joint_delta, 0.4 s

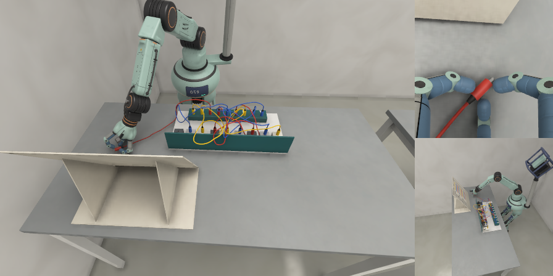R joints 26 44 87 -58 26 157, 534 -392 9, 19 -56 -80, -69 -66 30, 26, tips 0 -21 132, 18 11 132, -18 11 133. Torso joints 255. Base. Camera 1130 -36 688, -67 6 -74, 11 99 -2

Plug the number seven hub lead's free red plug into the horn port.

R500506498494498506494t500505501i496497500m503498500 B500500500
